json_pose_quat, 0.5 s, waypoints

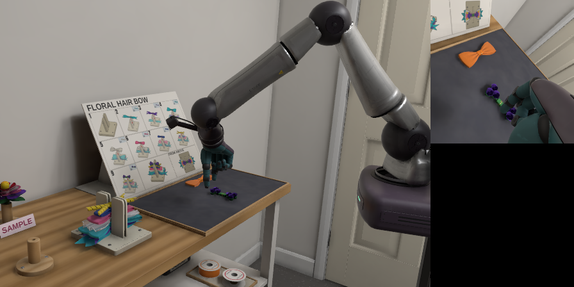R 549 41 85, 0 0 -100, -4 -100 0, 30, tips 15 16 124, 15 78 125, 6 44 74, -10 40 66, -21 39 59. Base. Camera 246 1155 489, 25 -94 -25, -96 -27 5
{"arm": {"position": [0.549, 0.041, 0.085], "rotation": [0.002, -1.000, 0.018, -0.002], "gripper": 0.030, "thumb": [0.015, 0.016, 0.124], "index": [0.015, 0.078, 0.125], "middle": [0.006, 0.044, 0.074], "ring": [-0.010, 0.040, 0.066], "little": [-0.021, 0.039, 0.059]}, "base": [0.000, 0.000, 0.000]}

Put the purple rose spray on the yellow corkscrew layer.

{"arm": {"position": [0.505, -0.023, 0.060], "rotation": [0.001, -0.982, 0.191, 0.001], "thumb": [0.015, 0.016, 0.125], "middle": [0.006, 0.043, 0.074]}}
